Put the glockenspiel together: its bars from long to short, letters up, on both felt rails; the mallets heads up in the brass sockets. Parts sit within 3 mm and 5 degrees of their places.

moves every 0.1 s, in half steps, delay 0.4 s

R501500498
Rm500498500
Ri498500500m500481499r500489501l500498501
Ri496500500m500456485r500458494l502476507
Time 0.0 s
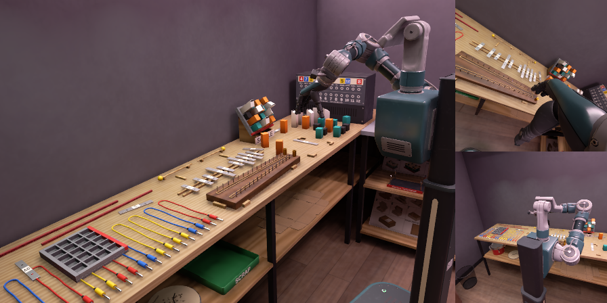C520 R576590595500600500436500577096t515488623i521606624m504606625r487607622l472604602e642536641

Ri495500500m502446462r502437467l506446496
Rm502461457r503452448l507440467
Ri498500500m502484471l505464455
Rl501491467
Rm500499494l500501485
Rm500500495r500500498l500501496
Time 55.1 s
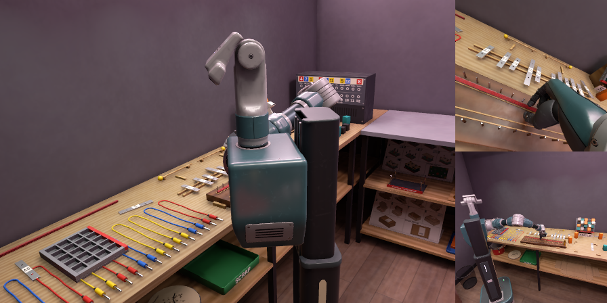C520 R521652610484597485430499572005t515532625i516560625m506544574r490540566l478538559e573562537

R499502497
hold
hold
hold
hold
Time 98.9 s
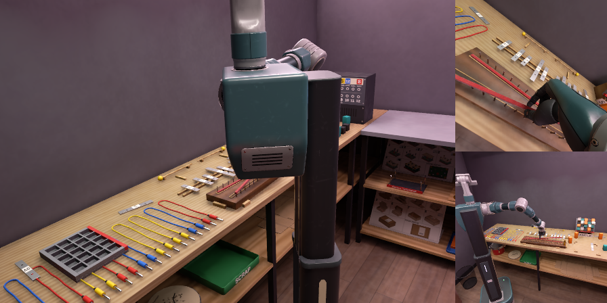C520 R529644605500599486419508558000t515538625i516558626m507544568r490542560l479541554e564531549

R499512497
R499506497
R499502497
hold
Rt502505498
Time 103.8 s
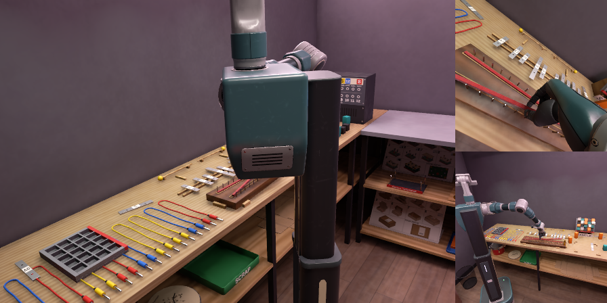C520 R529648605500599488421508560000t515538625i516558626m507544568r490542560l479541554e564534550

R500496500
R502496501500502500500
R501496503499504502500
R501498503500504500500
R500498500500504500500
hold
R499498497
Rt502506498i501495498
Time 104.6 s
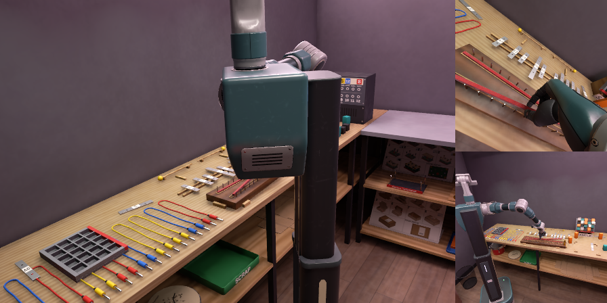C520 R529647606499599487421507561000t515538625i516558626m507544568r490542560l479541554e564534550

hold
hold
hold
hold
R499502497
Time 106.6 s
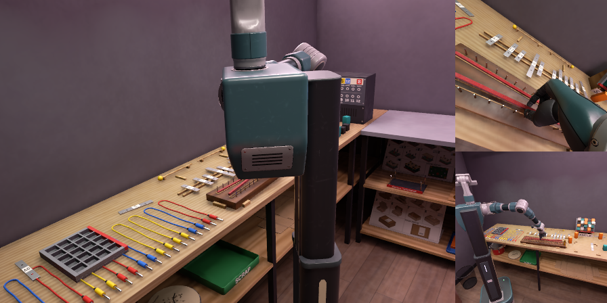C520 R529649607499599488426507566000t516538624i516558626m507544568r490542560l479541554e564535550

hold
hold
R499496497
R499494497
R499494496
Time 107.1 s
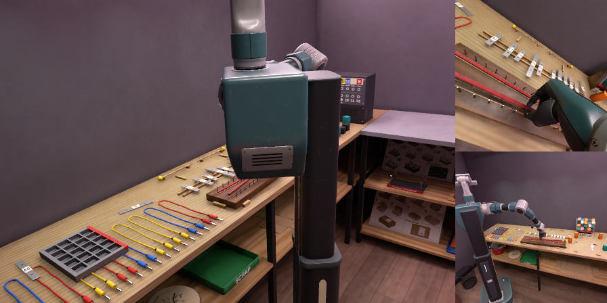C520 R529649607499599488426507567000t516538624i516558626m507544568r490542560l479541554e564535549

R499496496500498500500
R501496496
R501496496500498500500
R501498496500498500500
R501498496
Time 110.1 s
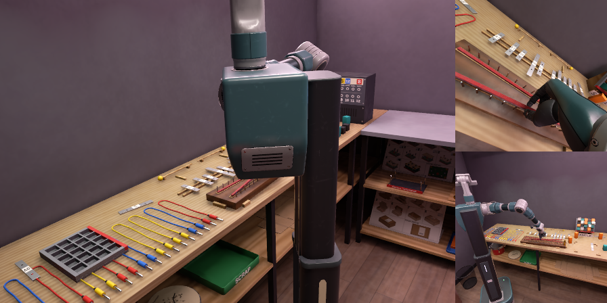C520 R531648606501600491424507564000t516538624i516558626m507544568r490542560l479541554e565534548

R494500500500498500500
hold
R496500499
hold
hold
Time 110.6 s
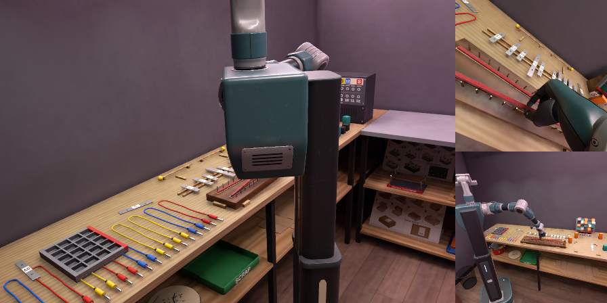C520 R530649606502600492423507563000t516538624i516558626m507544568r490542560l479541554e565535549

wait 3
R495502496498498499500
R491508495497498501500
R493512495497498503500
R498512499497500503500
R500512500495500502500
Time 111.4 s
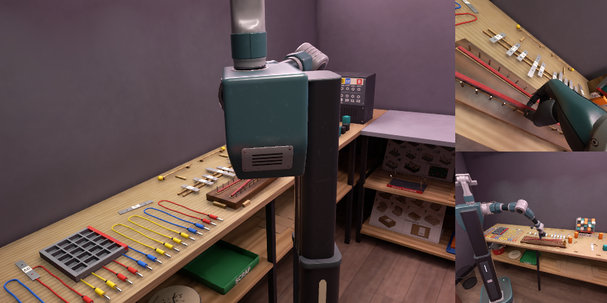C520 R529650606502600491422507563000t516538624i516558626m507544568r490542560l479541554e565535549

R500514500495500502500
R498514499494500504500
R499514497494500504500
R499510497
R499508497
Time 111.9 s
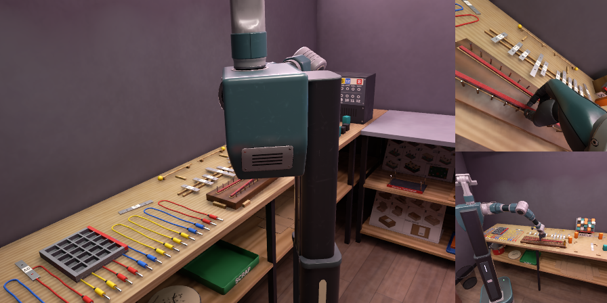C520 R529653606499599487422508562000t516538624i516558626m507544568r490542560l479541554e563539551

hold
R499504497500500500500i500494499
Rt501507498i500493498m500500499r500500499
Rt501509498
Rt501510497i501492497m500500498r500500498l500500499
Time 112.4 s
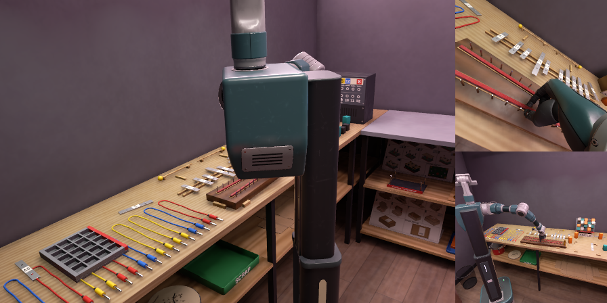C520 R529656606497599484422507562000t516538624i516558626m507544568r490542560l479541554e563542551

Ri501491497m500500497r500501497l500501498
Rt502511496
Rm500501498l500501498
Rm500501498
Rr500500499
Rt501508498i501493498
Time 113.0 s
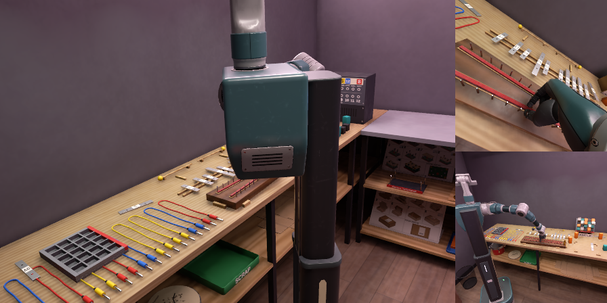C520 R529656606497599484422507562000t515538624i516557625m507544565r490543557l478542552e563543551

Rt500503499i500497499m500500501
R499500496t500499500i500501500r500500501
Rt500499500i500502500
Rt500498500i500502500
Rt500498500i499503500
R499500497t500494500i499506500m500499501r500500501l500499501
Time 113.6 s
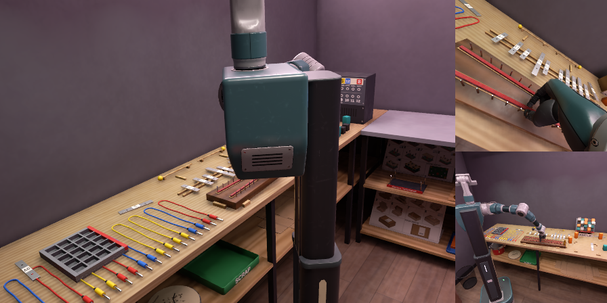C520 R529656606497599484422507562000t515537624i516557625m507545564r490543556l478542551e563543551

Ri499507500m500500502r500500503l500498504
Ri499506500m500498505r500500504l501497504
Ri499505501m500499503r500498506l501499505
Ri499504501m499498505
Ri499504501r500498503l500500503
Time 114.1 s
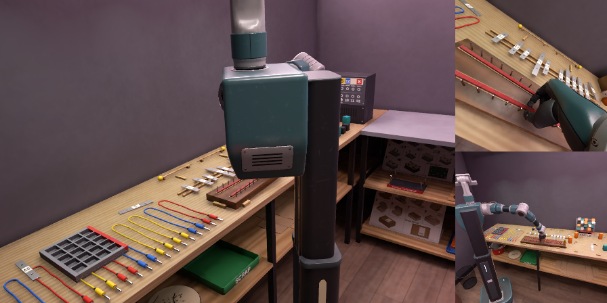C520 R529656606497599484422507562006t515532625i516561625m507545565r490543558l478541552e563543551

Rm500499503r500500502
Rm500500502r500500502l500500502
hold
Rm500501502
hold
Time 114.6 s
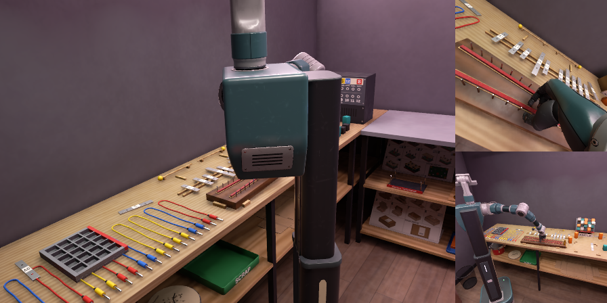C520 R529656606497599484422507562009t515530625i515564625m506542571r490540565l478539558e563543551

hold
R499496497m500501501
R499490497
R497478497i500501501
R497470497i500497500
R499468497
R499472497
R499482497e503498499
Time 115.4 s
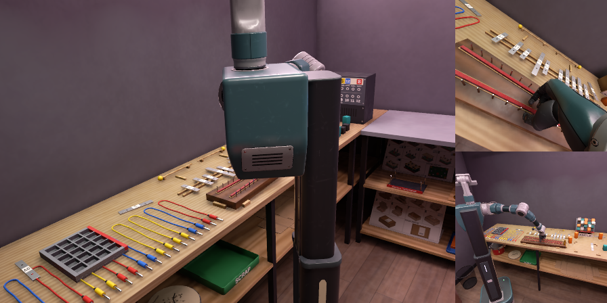C520 R529655606497599484422507562011t515530625i515567626m507543574r490540566l478539560e563541551

hold
hold
hold
hold
Rt500499500i500501500
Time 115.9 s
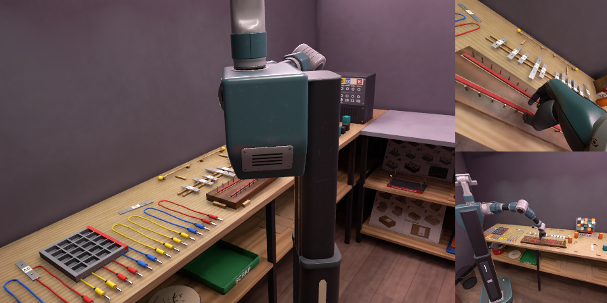C520 R529648606497599484422507562010t515530625i515564626m507544574r490540566l478539560e564536550

Rt499490502i499512502
Rt499476502i499526501
Rt500467500i499531499
Rt501470497i501528496
Rt501481496
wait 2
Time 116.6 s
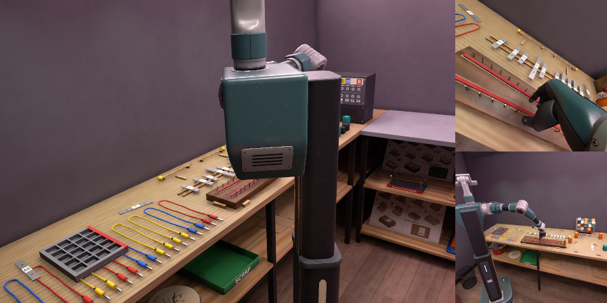C520 R529648606497599484422507562036t514513627i514584628m507544574r490540566l478539560e564536550

hold
hold
hold
R499492497t500506502i500499501
R499482497t500513502i500493502
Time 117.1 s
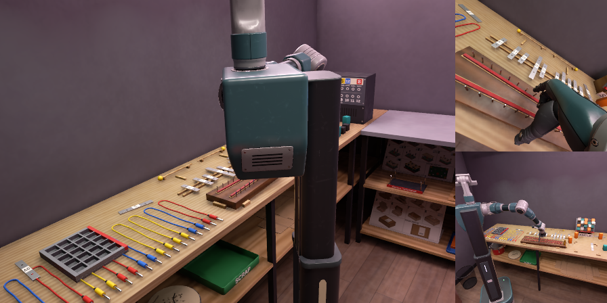C520 R529648606497599484422507562072t515488623i515606624m507544574r490540566l478539560e564536550

R499466497t500515500i500489501
R497454497t500512497i500485498
R497440497t500509491i500488494
R497434497t501511483i500489486
R497438497t501509486i501489485
R499450497t500510491i501490490
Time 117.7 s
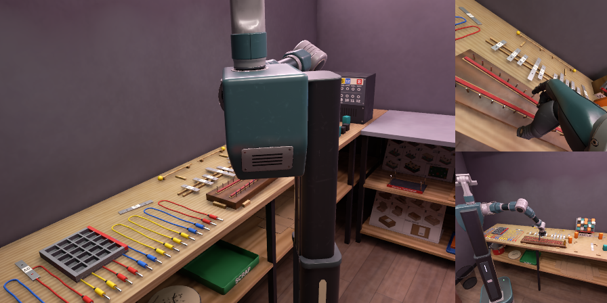C520 R529642606497599485422507562049t515504623i515592625m507544574r490540566l478539560e564531549

R499466497t500511497i501490496
R498478499t501510499i501494499
Rt500502500i500495500
R497496497i500496500
Rt500498500
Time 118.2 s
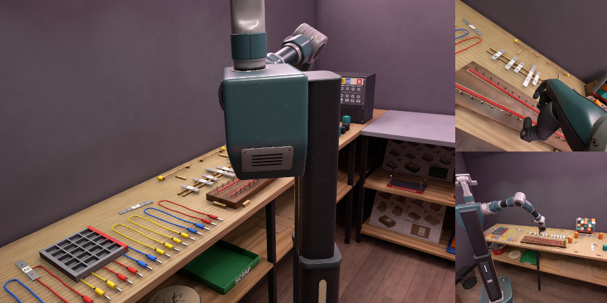C520 R529629606497599485422507562023t516521607i516573608m507544574r490540566l478539560e563519546

Rt500502500
Rt500500499i500499500
Rt500501500 B498497500
Rt500501500i500499500 B495493500
Rt501504499i501497498m500500498r500500498l501500499 B490488500
Rt500501500i500500499m499500500r499500500l501500500 B486484500
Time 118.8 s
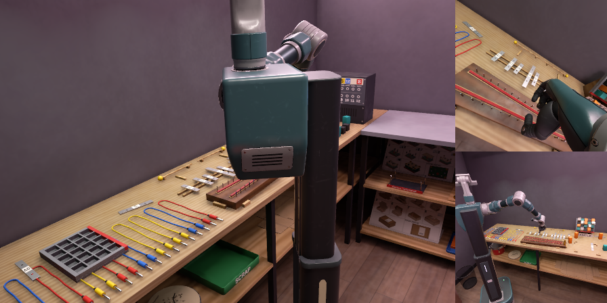C520 R529627606497599484422507562016t517524607i517567608m507544574r490540566l478539560e563518546

Rt501501500i500501500 B482479500
R501498498m500500501r500500501 B479475501
B476471501
B474467501
B471464500
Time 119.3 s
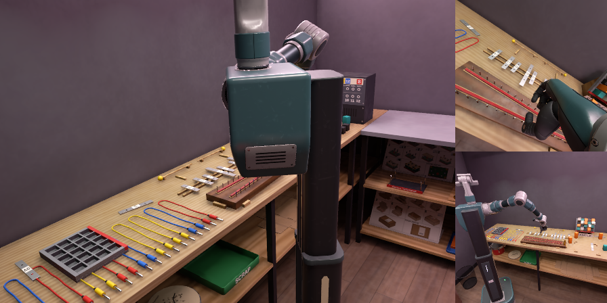C520 R533627611497599484422507562013t517527606i518566607m506544574r490540566l479539559e568518553

B468461500
B465458501
B463455501
B461453501
B460452501
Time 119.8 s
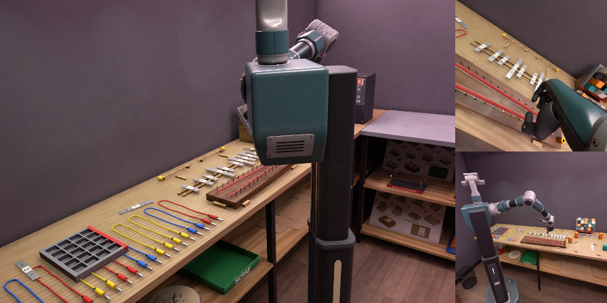C520 R546627628497599484422507562013t518527606i518567607m506544574r490540566l479539560e582518571

B460451501
B460450501
B459450501
B459450501
B460451501
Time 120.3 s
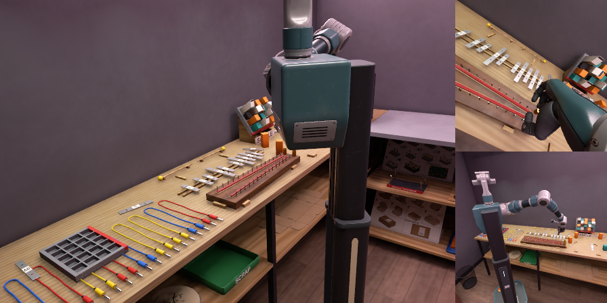C520 R565627653497599484421507561013t518527606i518567607m506544574r490540566l479539560e602518596

B461452501
B462454501
B464457501
B466459500
B469462500
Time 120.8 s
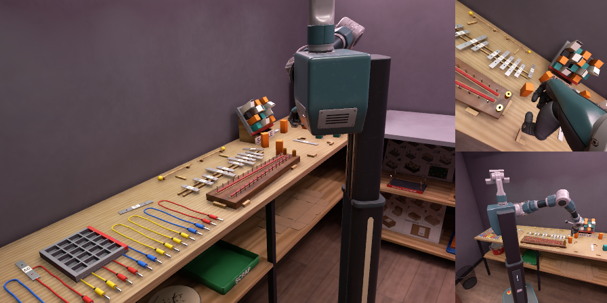C520 R585627679497599484421507561013t518527606i518567607m506544574r490540566l479539560e622518622

B471465501
B474469501
B477472501
B481476500
B485481500
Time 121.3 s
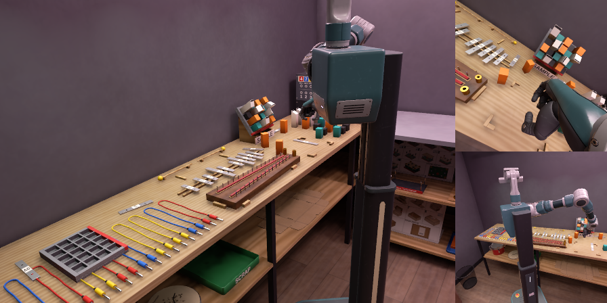C520 R602627701497599484421507561013t518527606i518567607m506544574r490540566l479539560e638518643

B488486500
B492490500
B496495501
hold
hold
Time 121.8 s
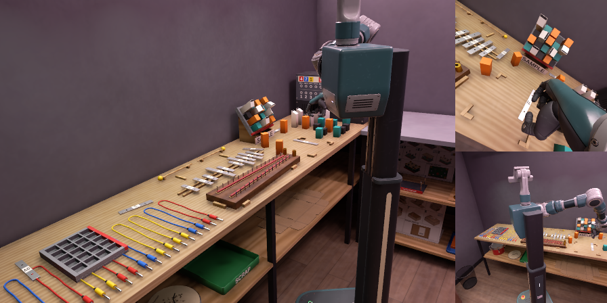C520 R612627714497599484421507561013t518527606i518567607m506544574r490540566l479539560e647518655

hold
hold
hold
R494500500
R477500500504496501500
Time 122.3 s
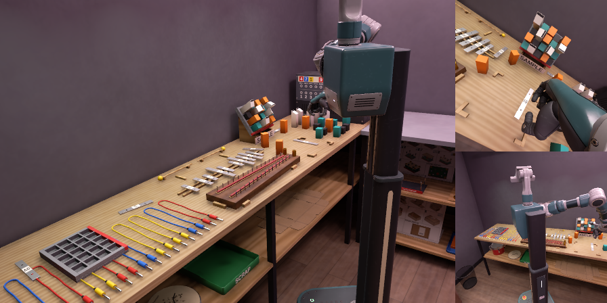C520 R613627716497599485421507560013t518527606i518567607m506544574r490540566l479539560e648518657

R448504503507490505500e482512519
R413510507511486506500e470518530
R378514507516482508500e461526539
R349516501517476511500e453530543
R326518486519472511500e440536549
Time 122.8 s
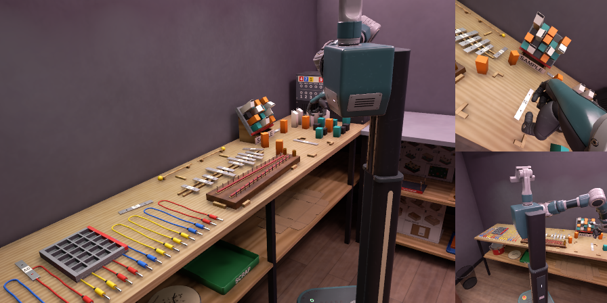C520 R610627717497599486420506559013t518527606i518567607m506544574r490540566l479539560e647519658

R306518471522470510500e429540551
R294518447521470507500e420546550
R288516422517468506500e408548548
R292516393514464503500e397550544
R304514366511460498500e394552536
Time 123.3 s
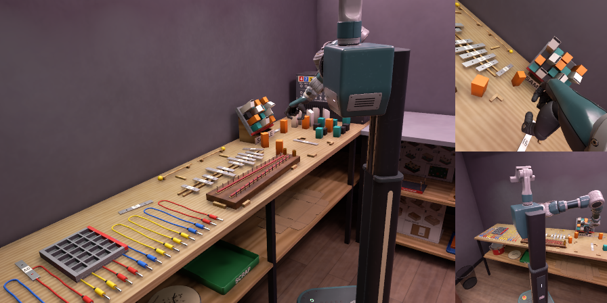C520 R568632717489599501408490539014t518527606i518567607m506544574r490540566l479539560e633526669

R322508338508454494500e391546527
R347500317505450491500e387544519
R376496300504446489500e388542509
R405488292502442488500
R436482292498438487500
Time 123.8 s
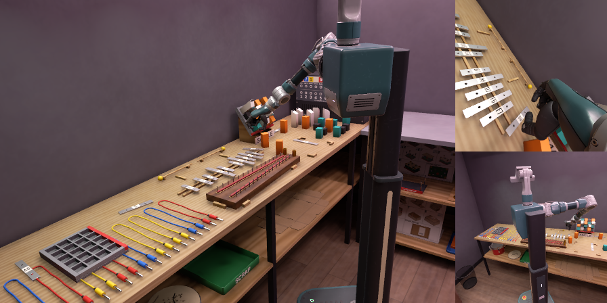C520 R520636693487599507401487509014t518527606i518567607m506544574r490540566l479539560e608538679

R462476304498438489500
R483470322497440490500
R500468345496446494500
R510470372495452496500
R514474403497462497500
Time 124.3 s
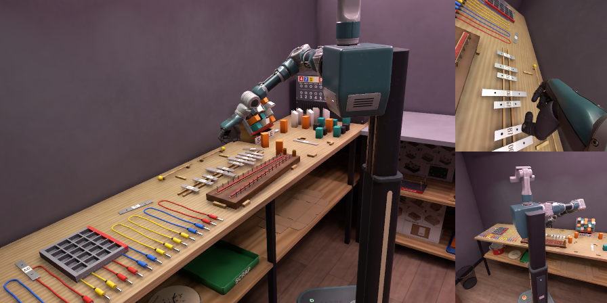C520 R493634641496600504409498458014t518527606i518567607m506544574r490540566l479539560e580547679

R513482435497474497500
R508490465498486499500
R505496487
hold
hold
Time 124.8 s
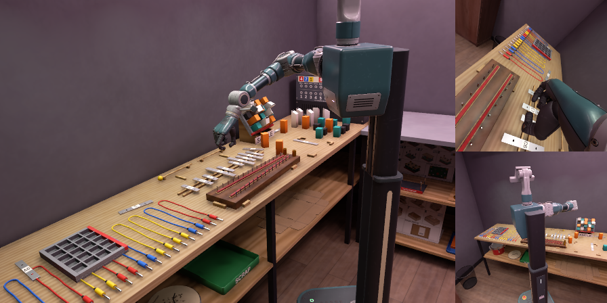C520 R494627607500600501435501424014t518527606i518567607m506544574r490540566l479539560e566551675

hold
hold
hold
R505500498
hold
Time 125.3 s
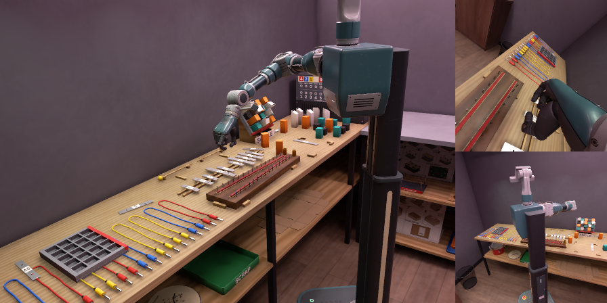C520 R494626605500600500438500422014t518527606i518567607m506544574r490540566l479539560e566551675

hold
R503498497
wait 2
R499498502
R497498508
R494508521
R490524535
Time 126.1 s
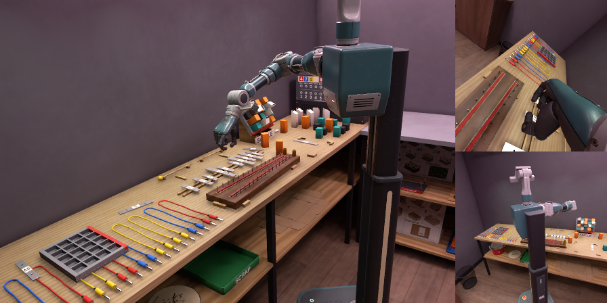C520 R494626605500600500438500422014t518527606i518567607m506544574r490540566l479539560e566551675

R484544551
R478558562
R476568568
R474574572500500500500
R478576568
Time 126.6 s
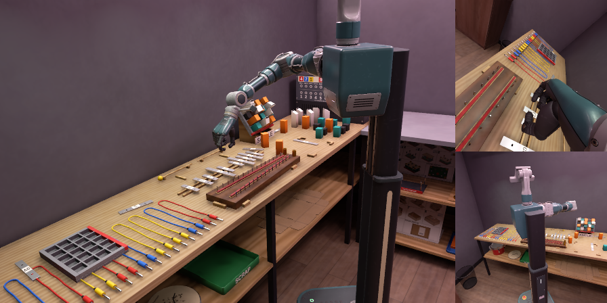C520 R492631612500600500438500422014t518527606i518567607m506544574r490540566l479539560e567552675

R481572559
R486560546
R490548535
R494534521
R498522512
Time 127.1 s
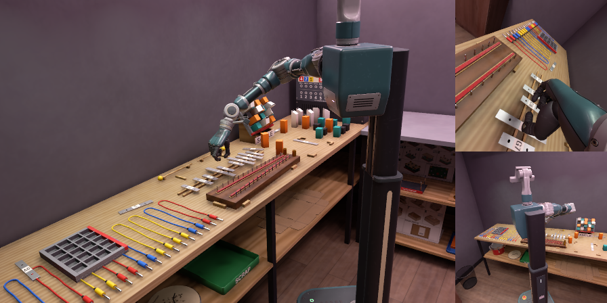C520 R485650630501600499438500422014t518527606i518567607m506544574r490540566l479539560e564559673

R501512503
hold
R501498498
hold
hold
